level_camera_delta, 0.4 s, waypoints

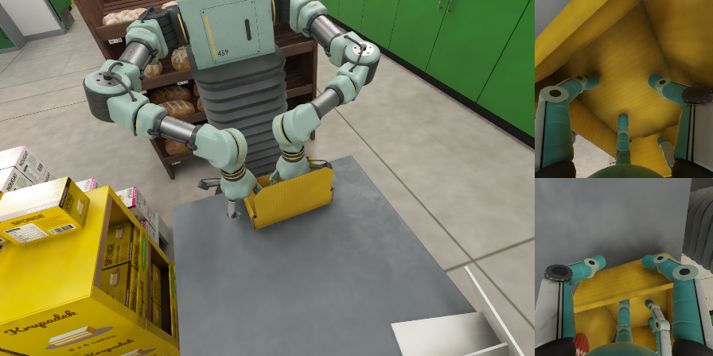R -126 607 468, 2 100 9, 45 -9 89, 58, tips 0 -37 147, 32 18 147, -32 19 147. L 17 623 519, 0 100 1, 29 1 -96, 76, tips 0 46 146, 40 -23 146, -40 -24 146. Base. Camera 640, -8 73 68, 99 10 0

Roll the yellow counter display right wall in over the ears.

R499503499501504507499t500500500i500500500m501496499 L502515503499501499499t500500500i497505501m500495501
